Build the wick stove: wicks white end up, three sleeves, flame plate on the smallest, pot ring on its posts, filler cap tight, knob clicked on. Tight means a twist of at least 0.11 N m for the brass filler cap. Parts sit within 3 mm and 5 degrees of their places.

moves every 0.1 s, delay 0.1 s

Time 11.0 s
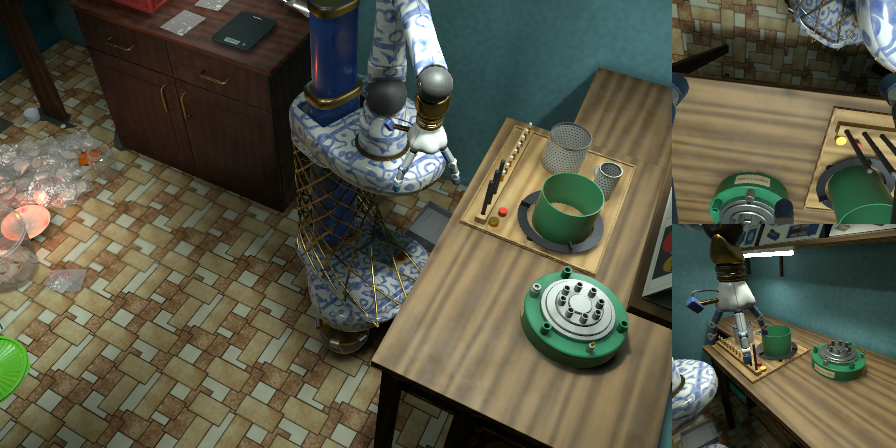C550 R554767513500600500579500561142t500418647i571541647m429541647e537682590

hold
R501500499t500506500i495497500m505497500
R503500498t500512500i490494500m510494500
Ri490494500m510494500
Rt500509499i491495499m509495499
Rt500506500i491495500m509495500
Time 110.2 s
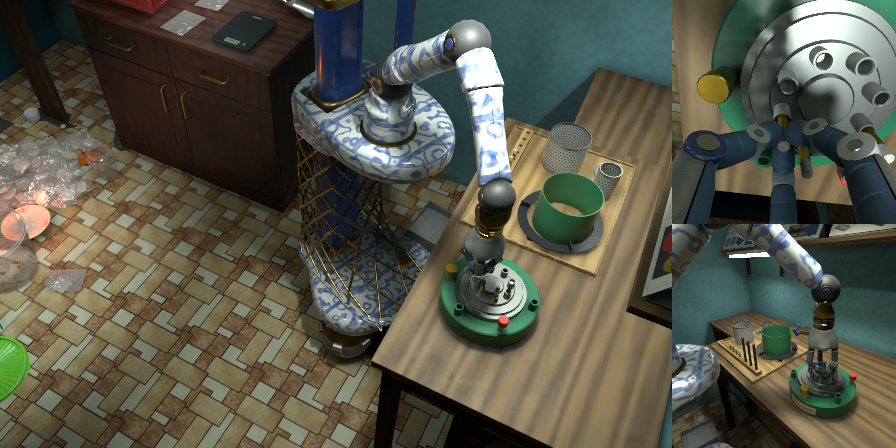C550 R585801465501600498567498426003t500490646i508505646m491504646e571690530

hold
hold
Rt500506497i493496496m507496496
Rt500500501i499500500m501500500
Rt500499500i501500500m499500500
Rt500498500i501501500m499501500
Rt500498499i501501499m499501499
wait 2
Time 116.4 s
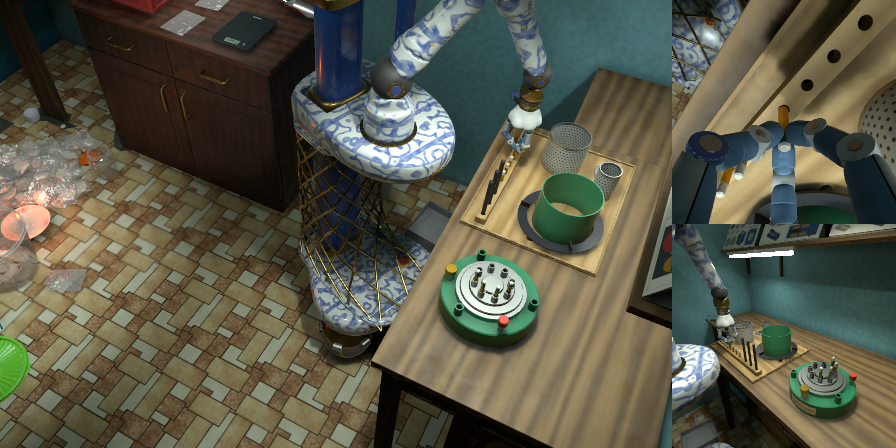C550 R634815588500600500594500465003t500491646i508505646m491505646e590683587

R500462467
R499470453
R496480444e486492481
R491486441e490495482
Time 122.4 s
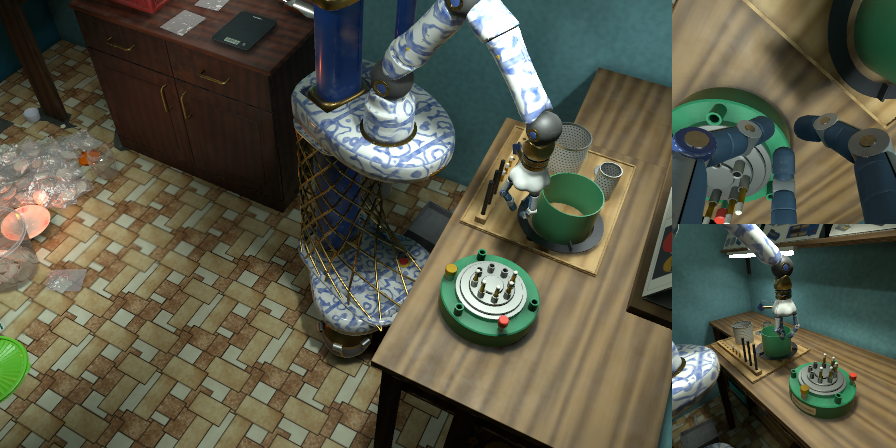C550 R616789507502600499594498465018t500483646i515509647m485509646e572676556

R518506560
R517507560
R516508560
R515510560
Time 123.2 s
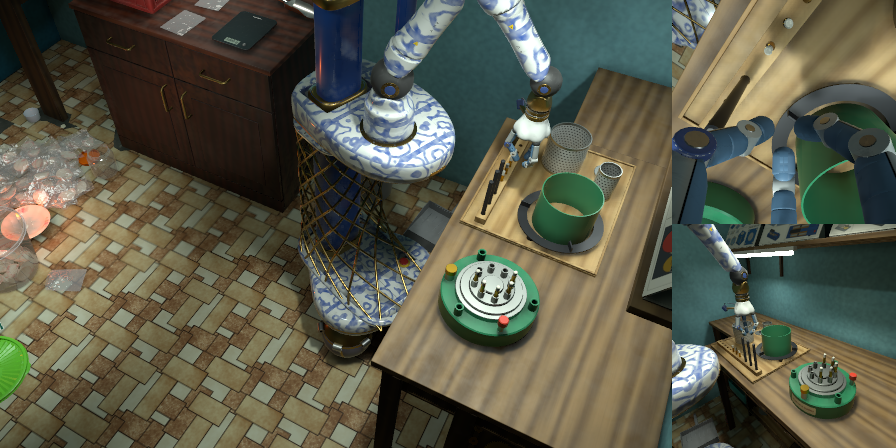C550 R628798558500600499593499464018t500483646i515509647m485509646e576674575

R503527547e519511519
R501529536e520513514
R500525522e518512508
R500519511e514509503
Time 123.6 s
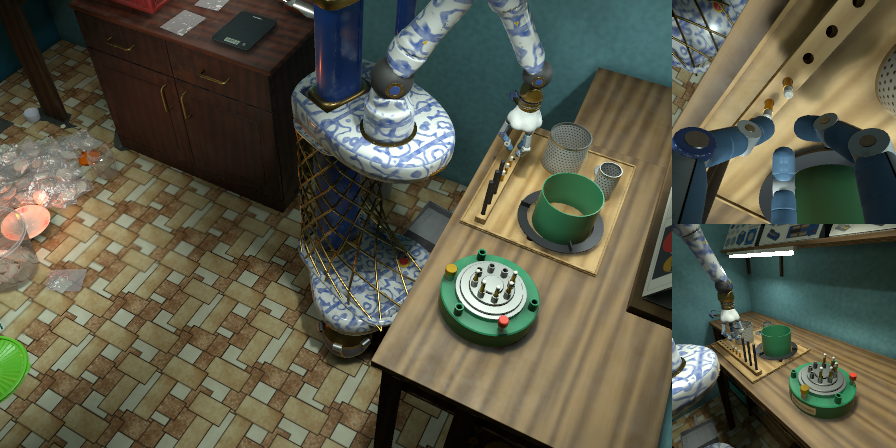C550 R630809578500600499593500464018t500483646i515509647m485509646e584678584

R500511503e508505500
R500503500501500500500e502502499
Re500500499
hold
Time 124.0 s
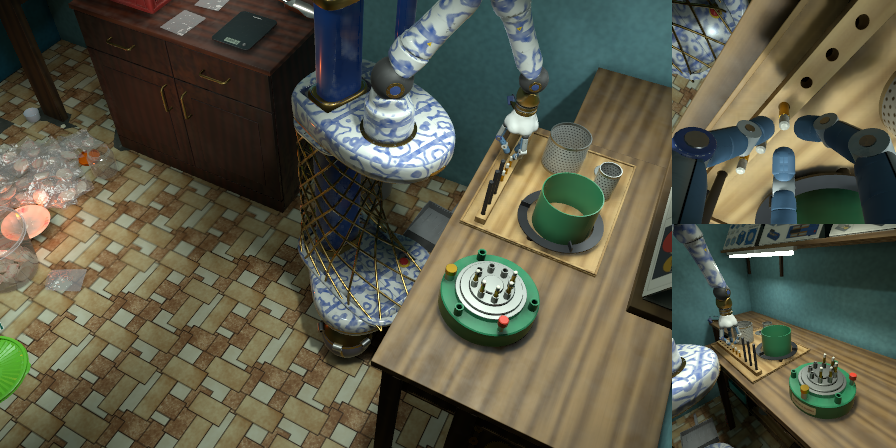C550 R630814581500600500593500464018t500483646i515509647m485509646e588681585

hold
hold
R500506500
R500512500
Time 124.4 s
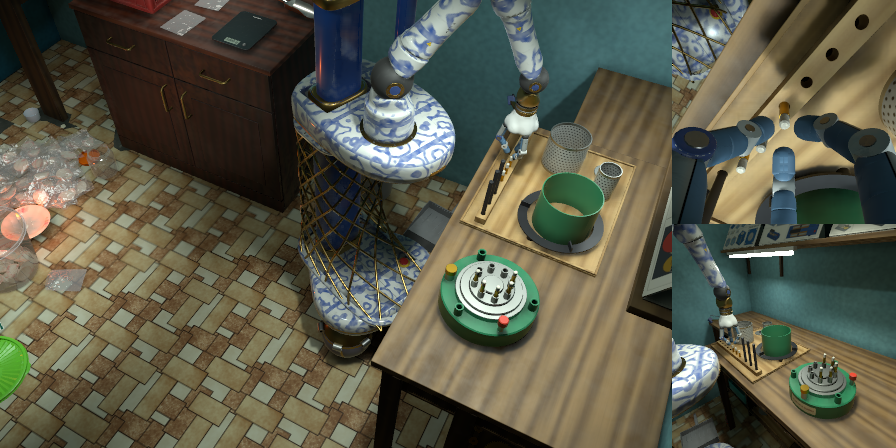C550 R630814581500600500593500464018t500483646i515509647m485509646e588681584

R501514500
R500512500t500502500i497498500m502499500
R500509500t500505500i496497500m504498500
R500506500i495497500
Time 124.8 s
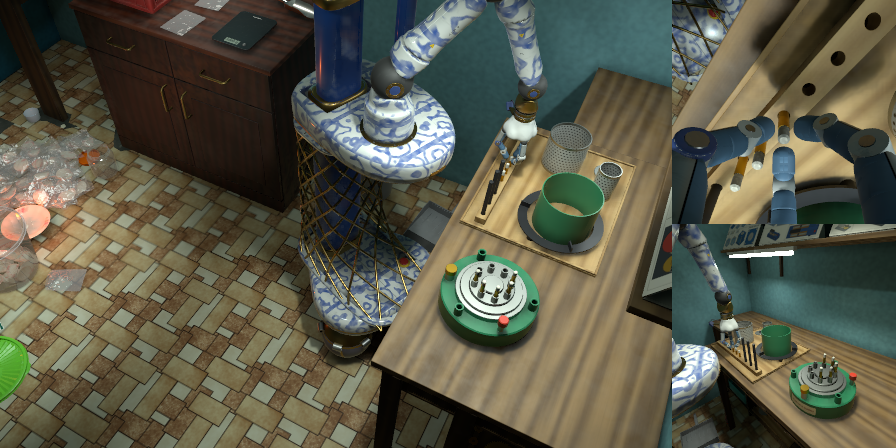C550 R630820581500600500593500464016t500484646i514508647m485508646e592684584

Rt500505500i495497500m504498500
Rt500505500i495497500m504498500
Rt500505500i495497500m504498500
R500500500t500501500i498499499m501499500
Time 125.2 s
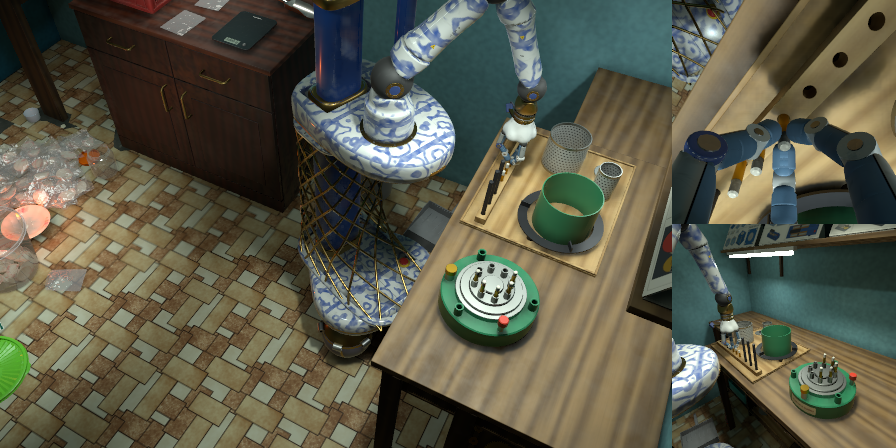C550 R630821581500600500593500464006t500489647i510505647m489506647e593685584

Rt500505497i492496495m507496496
Rt500509494i486492490m513492491
Rt500513492i483490488m517491489
Rt500512493i484491489m516491490
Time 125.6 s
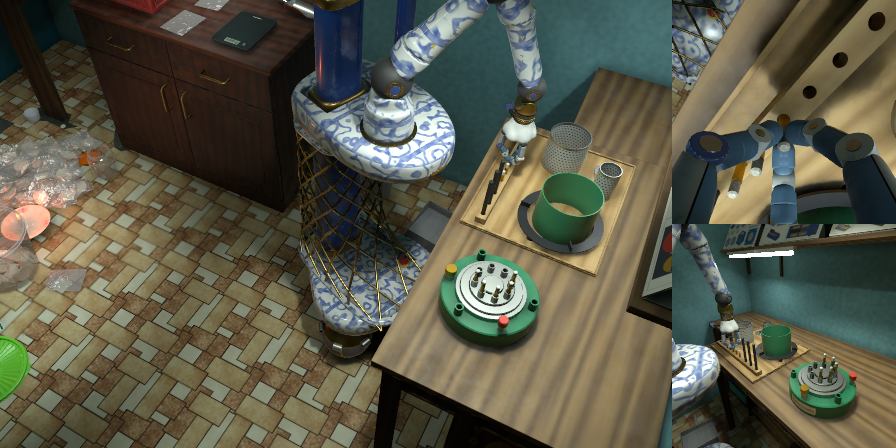C550 R630821581500600500593500464004t500490646i508505646m490505646e593685584

R500499500
R500494500
R499488500
R499484500
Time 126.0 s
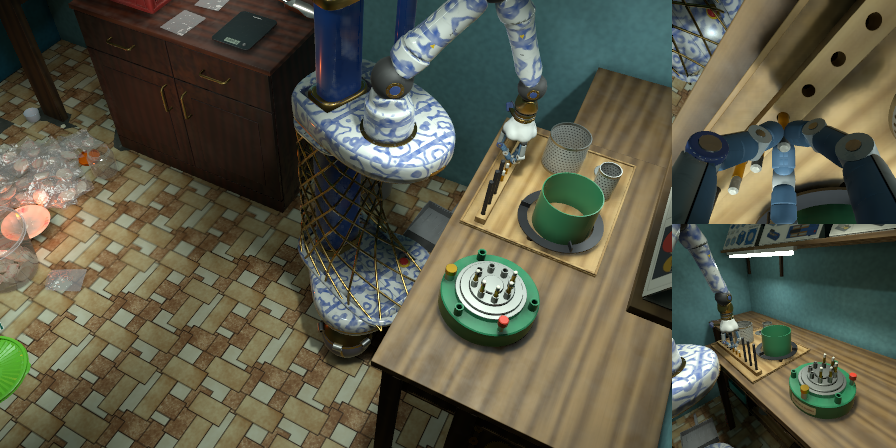C550 R630818581500600500593500465003t500491646i508505646m491505646e591683584

R500481499
R500470493
R499460484
R496459468
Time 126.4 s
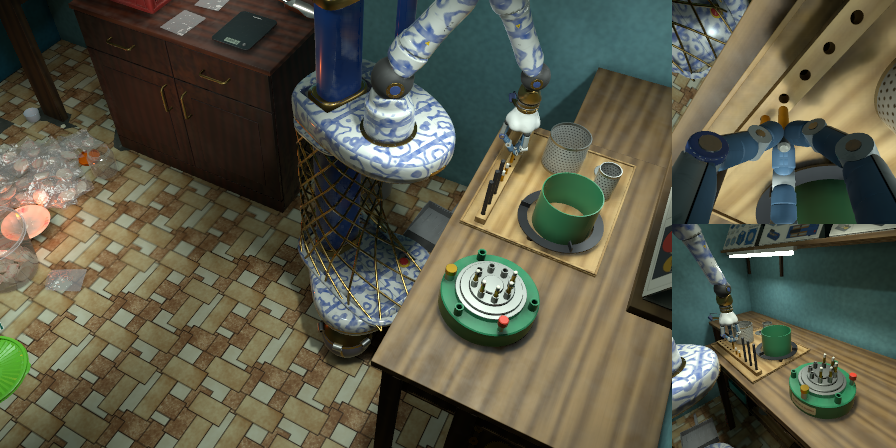C550 R630809579500600500593500464003t500491646i508505646m491505646e586679584

R494465454
R491473446
R486480442
R480486442
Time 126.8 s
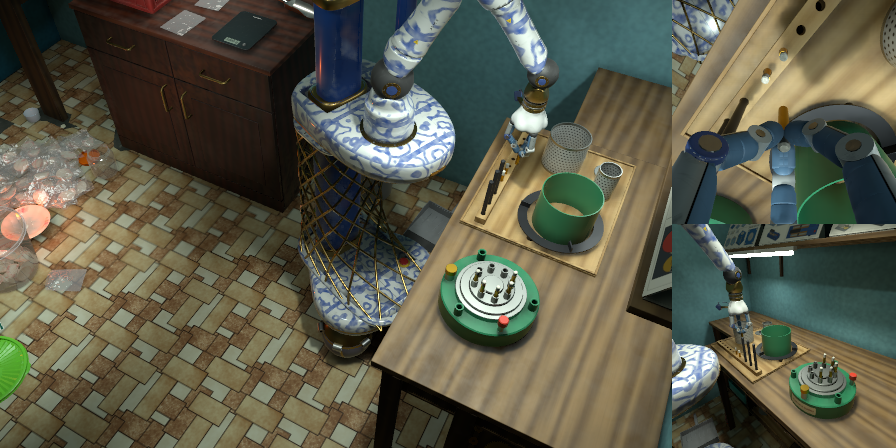C550 R627795560500600501594500465003t500491646i508505646m491505646e574673577

R477489443
R475491443
R475492443
R475492443
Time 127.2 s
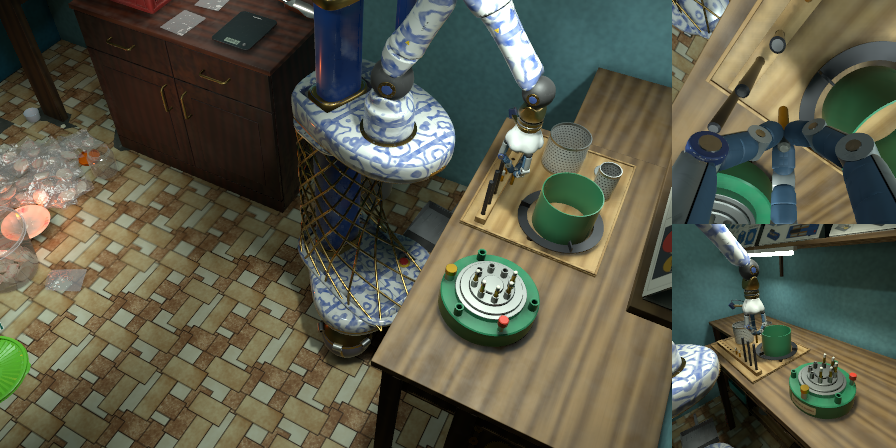C550 R617790536500600501594500465003t500491646i508505646m491505646e568671569

R475492443
R474493444i485490490
R474493444
R475493444
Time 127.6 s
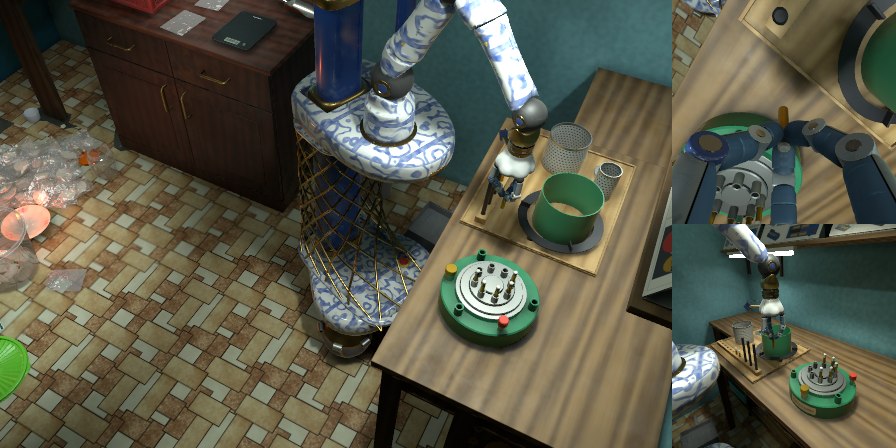C550 R605787509500600501594500465003t500491646i508504646m491505646e566673559

R474494444e504509478
R474496443
R475499445
R477506451
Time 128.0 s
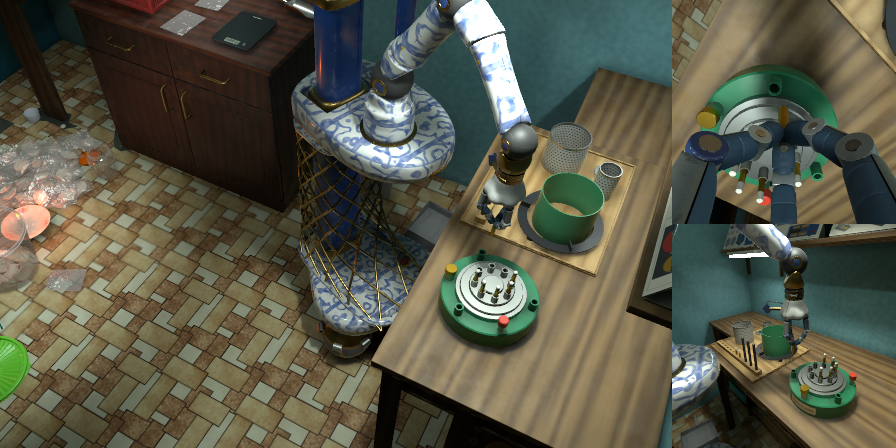C550 R596785488500600501594500465003t500491646i508504646m491505646e567676550

R481512460
R488516474498500500500
R495516487
R499510497
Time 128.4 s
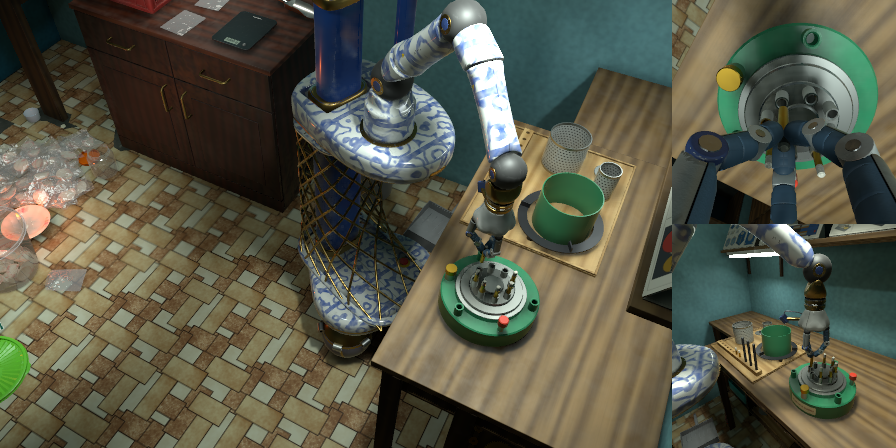C550 R589790473500600500594500465003t500491646i508504646m491505646e568683539

R500503500
hold
hold
hold
hold
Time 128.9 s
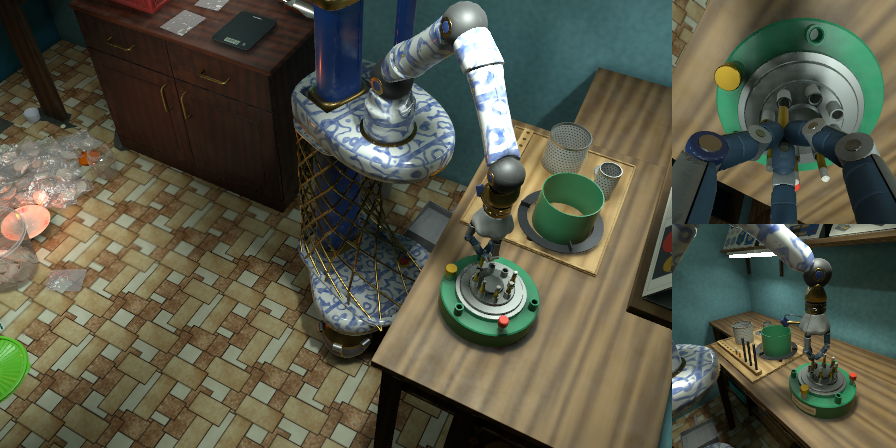C550 R588792472500600500594500465003t500491646i508504646m491505646e569684537

hold
R500500501
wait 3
R500504500500500499500
R500509500
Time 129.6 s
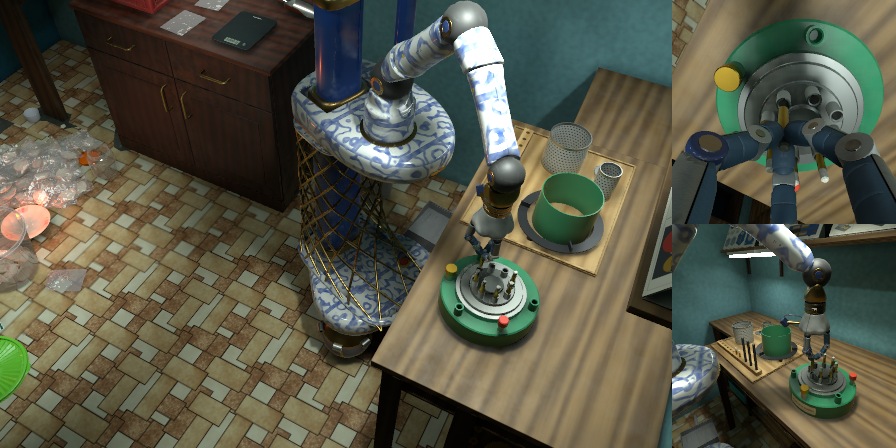C550 R589792473500600499594500465003t500491646i508504646m491505646e569684538

R500513500
R500515500
R499516500
R499515500
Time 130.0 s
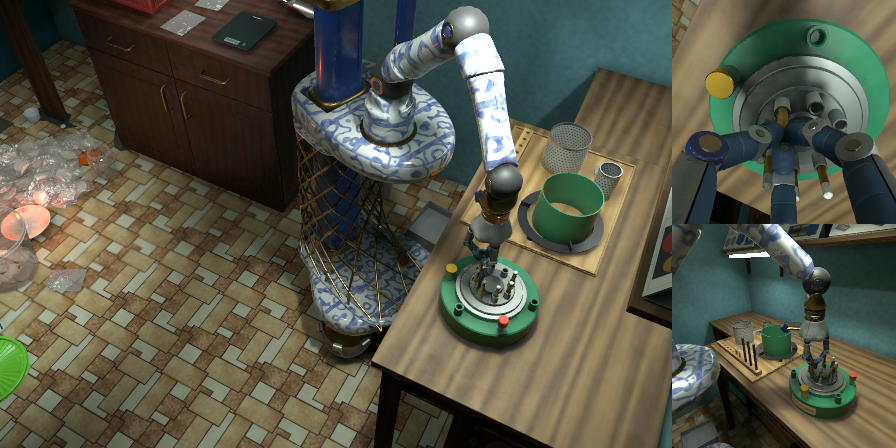C550 R589798473501600500594499465003t500491646i508504646m491505646e569685535

R500510500
hold
R500500501
hold
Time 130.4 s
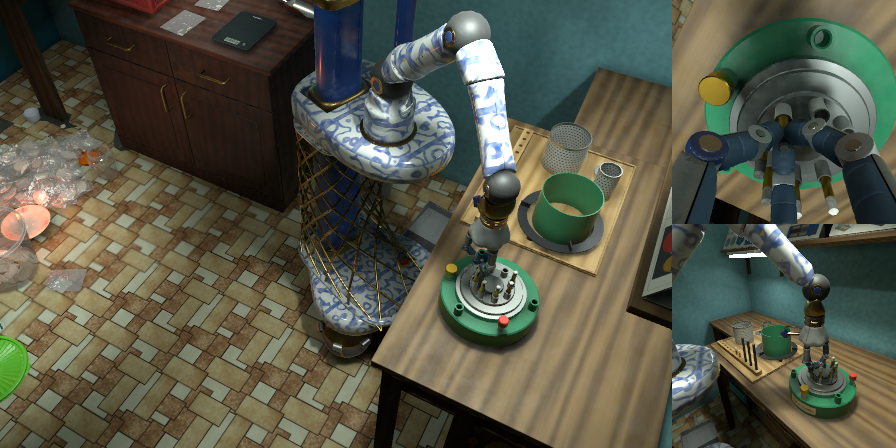C550 R588801473501600499594499465003t500491646i508504646m491505646e570687534

Rt500509495i489493493m512494492
Rt500503499i496498498m504498498
Rt500499500i501500500m499500500
Rt500499500i501501500m499501500
Rt500498500i502501500m499501500
Rt500498500m498501500
Ri502501500
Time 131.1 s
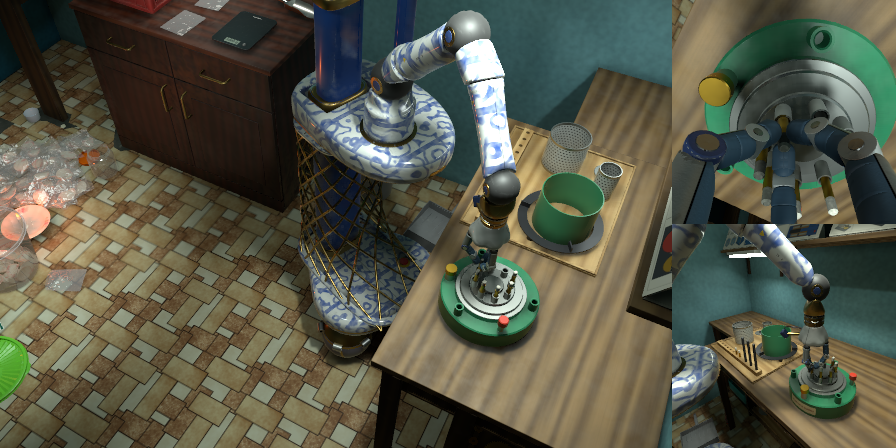C550 R588801473501600499594499465007t500489646i510506647m489506646e570687534

hold
R500498500t500498500i503502500m499501500
R500490500t500496500i504502500m498502500
R501480502t500496500
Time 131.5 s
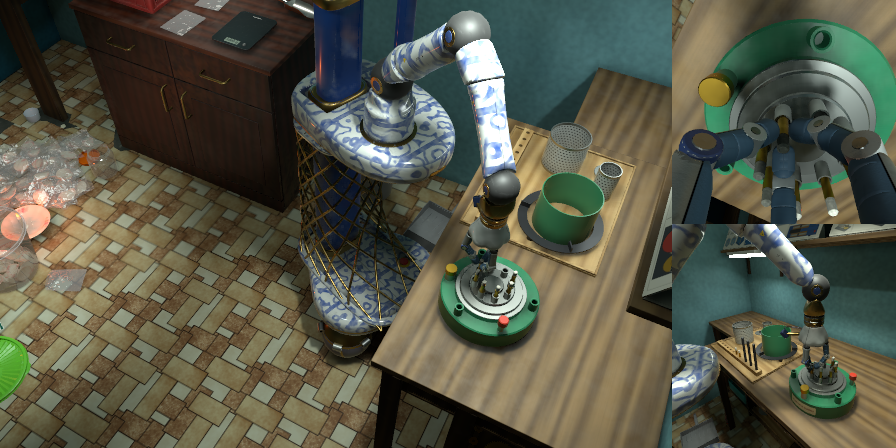C550 R588801473501600500594499465011t500487646i512507647m487507646e570687534

R505472515m498501500
R510471530i501501500
R517477545
R521487556
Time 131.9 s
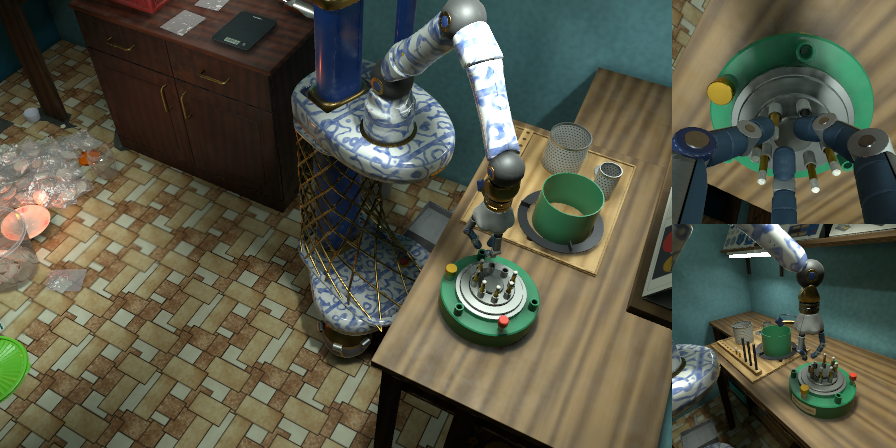C550 R591791479501600499594499465018t500483646i515508647m485508646e568680542

R523495561
R523499562
R523502562
R523504561
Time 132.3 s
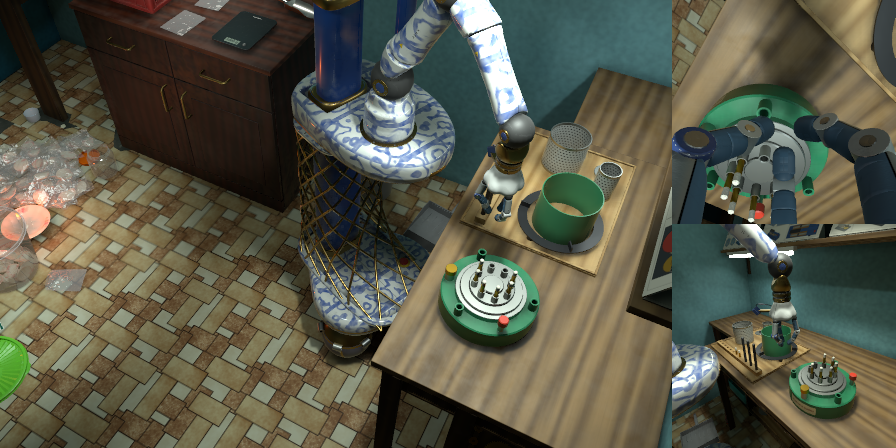C550 R600787504501600499593499465018t500483646i515509647m485508646e565673557

R522503562
R522501562
R521500563
R521501562
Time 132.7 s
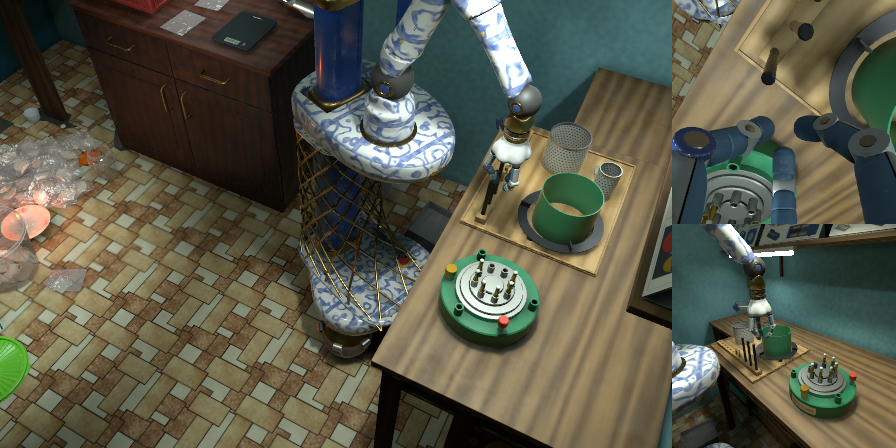C550 R609788530501600498593499465018t500483646i515509647m485508646e563669568

R522505561
R522512560
R521525555502500500500e526508514
R518537548
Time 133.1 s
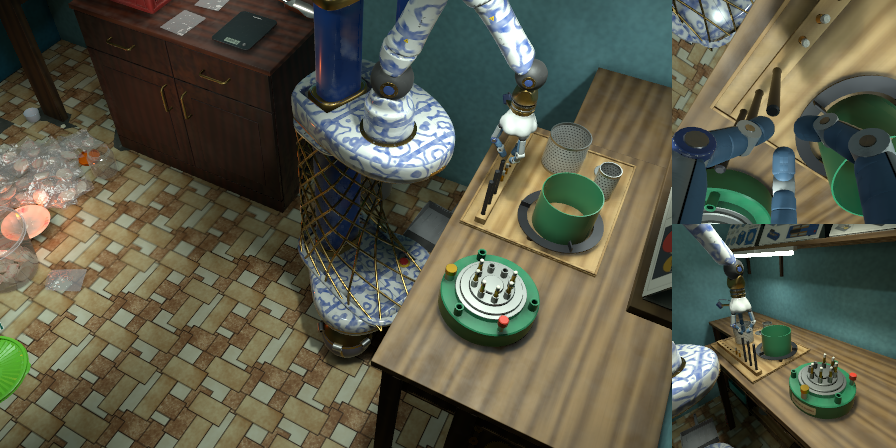C550 R618791556501600498594499465018t500483646i515509647m485508646e565669575

R515543537
R511542527
R507534516
R504525508
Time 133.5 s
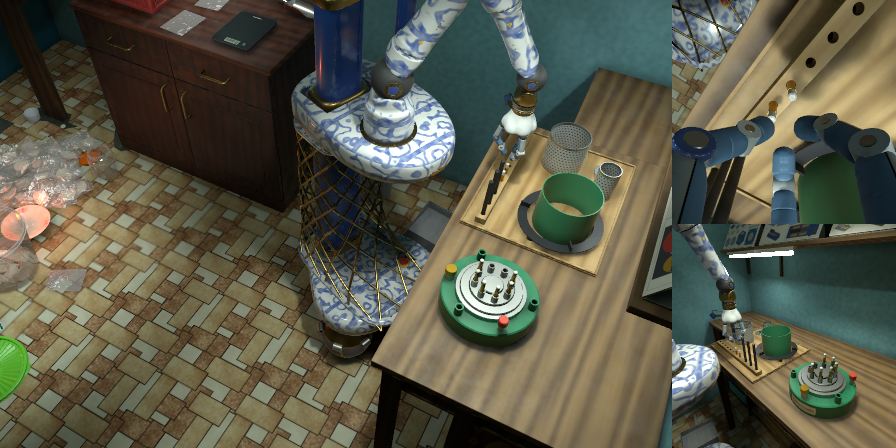C550 R624807572500600499593500464018t500483646i515509647m485508646e581676580

R501513502
R500504500
hold
hold
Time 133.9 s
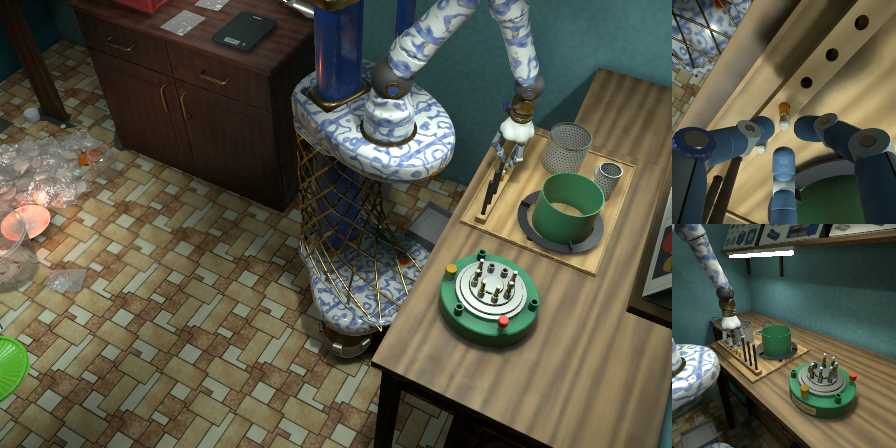C550 R625814574500600500593500464018t500483646i515509647m485508646e586680580

hold
hold
R501499499
hold
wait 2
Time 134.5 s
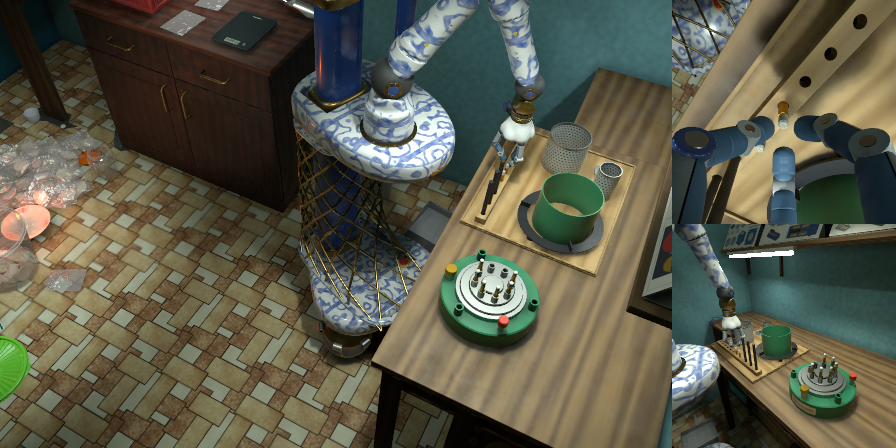C550 R626814574501600500594499465018t500483646i515509647m485508646e586680580

R500506500
R500513500
R500514500
R499512501t500502500i498499500m502499500
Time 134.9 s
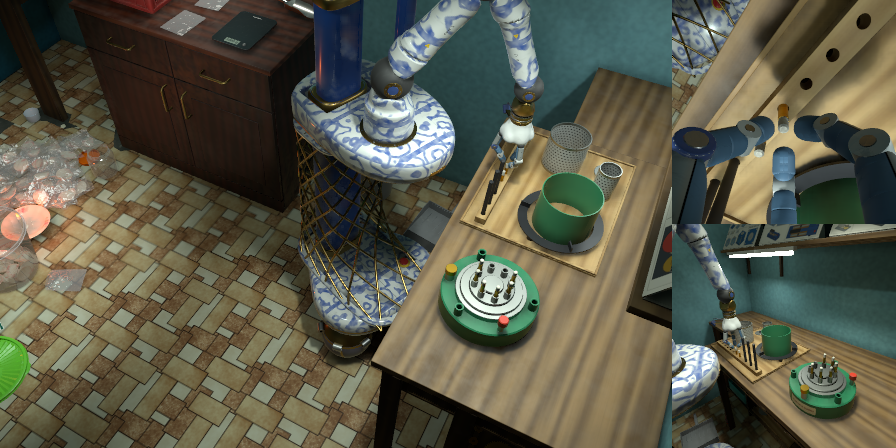C550 R626816574501600500594499465018t500483646i515509647m485508646e588681579

R499509501t500504500i496498500m504498500
R500506500t500504500
Rt500504500i496497500m504498500
Rt500504500i496497500m504498500
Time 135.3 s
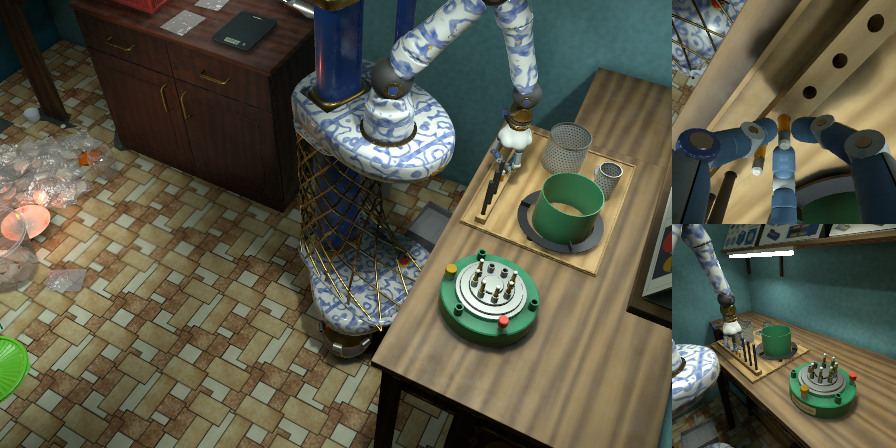C550 R625821574500600500594499465012t500486646i512507647m488507646e592684579

R499500500t500504500i496497500m504498500
Rt500504500i495497500m504498500
Rt500503498i495498497m504498497
Rt500507496i489494493m510494494
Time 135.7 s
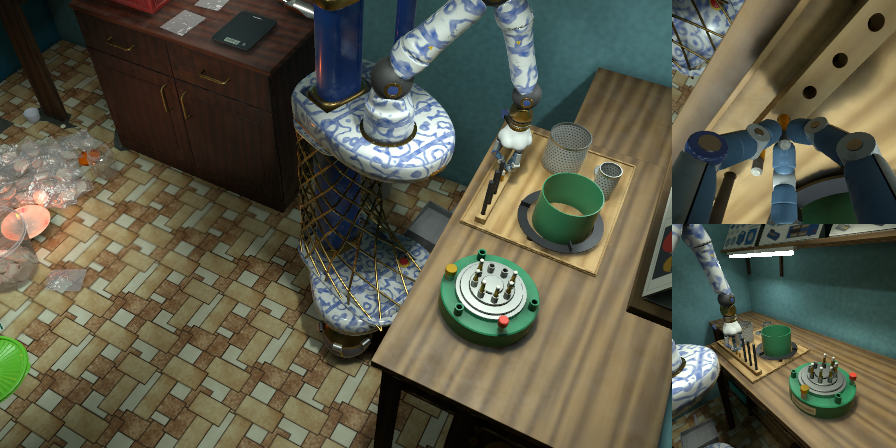C550 R625821574501600500594499465006t500489647i510505648m490506647e592684579

Rt500512493i484491488m516491489
Rt500512493
R500499500
R500494500
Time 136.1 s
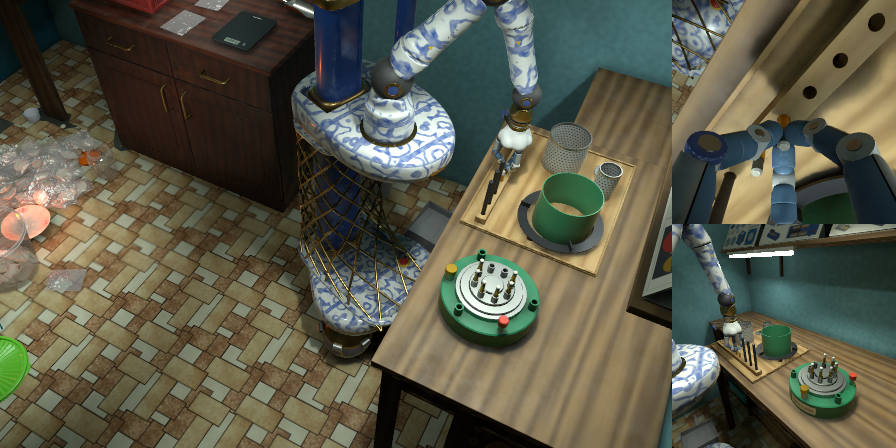C550 R625821574501600500594499465003t500490646i508505646m491505646e592684579

R500488500
R500484500
R500481499
R501471492
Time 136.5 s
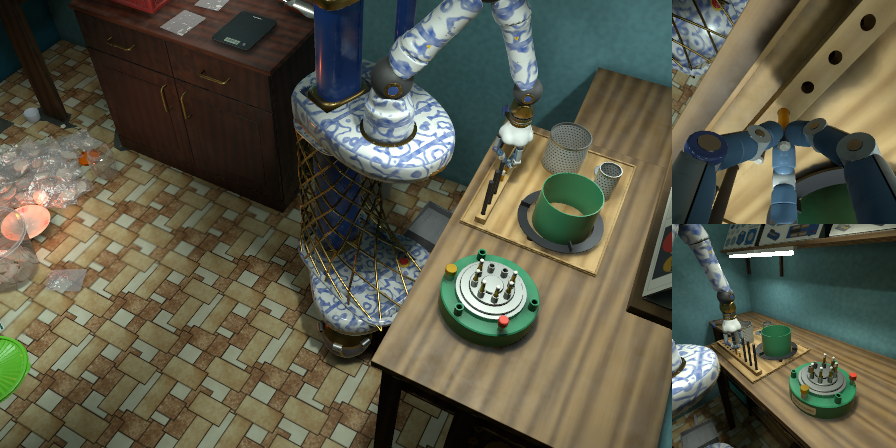C550 R625817574501600500593499465003t500490646i508505646m491505646e588681579

R502461482
R503460466
R502465453
R497472445
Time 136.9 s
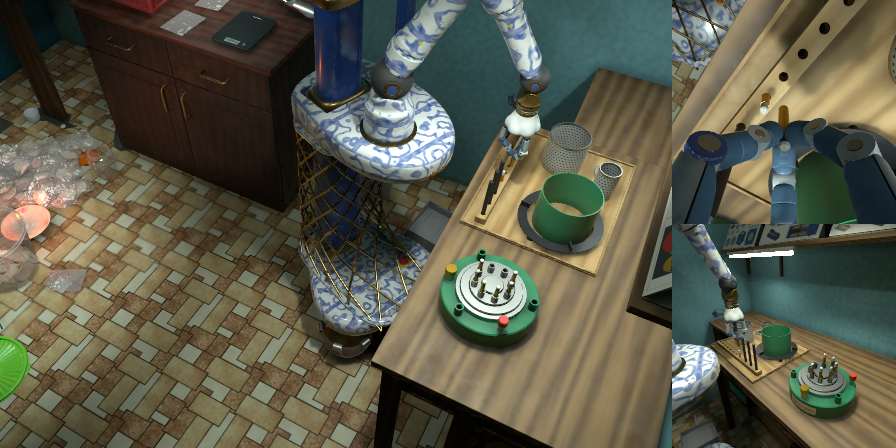C550 R626802566501600500594499465003t500490646i508505646m491505646e577674577

R490478443
R483484442
R478488442
R476489442499500500500
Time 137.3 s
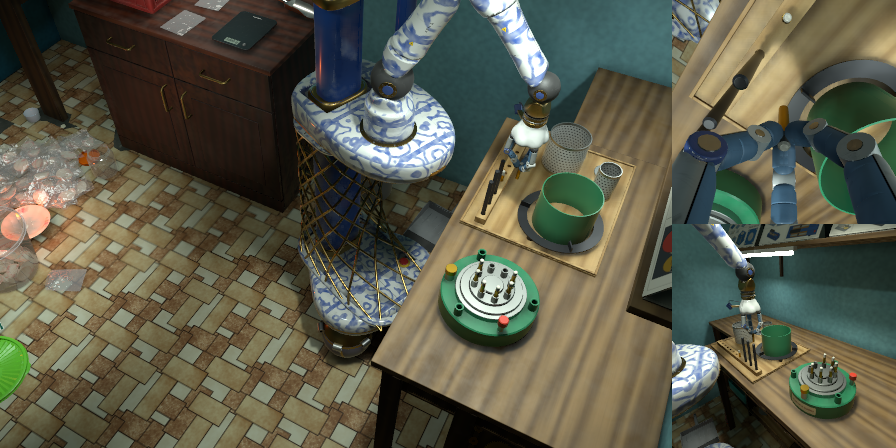C550 R623792543501600501594499465003t500491646i508505646m491505646e571672569

R477490442
R477491443
R478491443
R477491442i486491491
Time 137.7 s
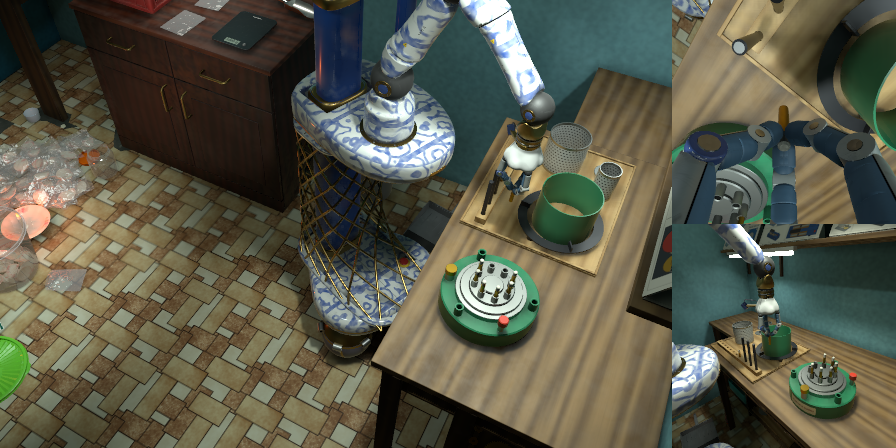C550 R612788515501600501594499465003t500491646i508505646m491505646e567673559

R477493442
R477495443
R477498444e505513474
R480504449
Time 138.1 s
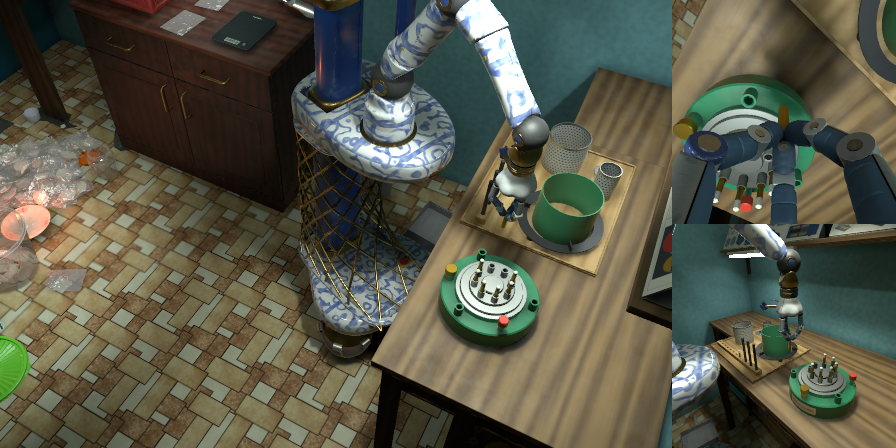C550 R603785494501600501594499465003t500491646i508505646m491505646e567676551

R485511458
R490516474
R495516488
R499510497
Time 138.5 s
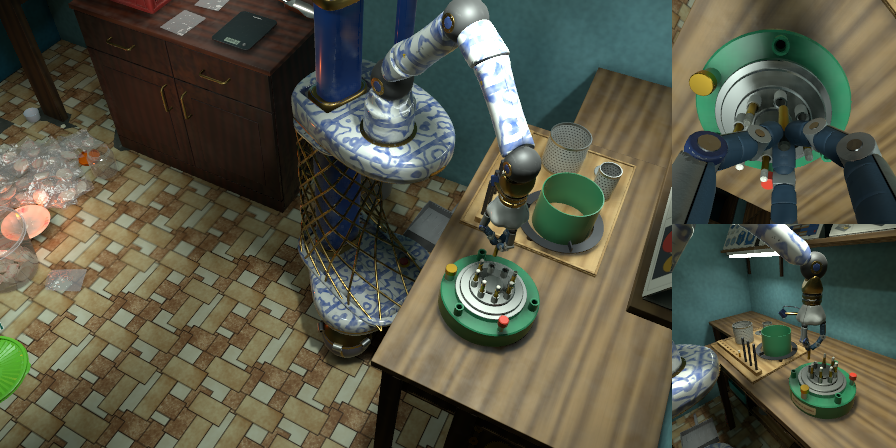C550 R596789476501600501594499465003t500491646i508505646m491505646e570683540

hold
hold
R500500500
hold
hold
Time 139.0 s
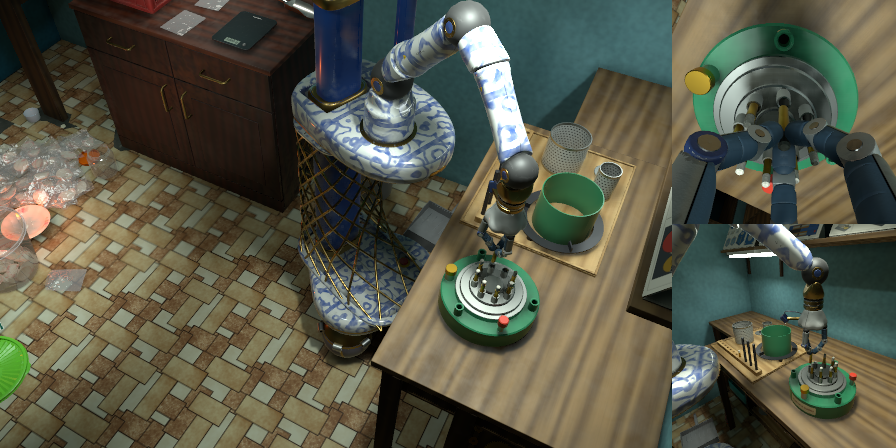C550 R596792475501600500594499465003t500491646i508505646m491505646e570684538

R500504501499500500500
R500510501
R500514501
R500516500
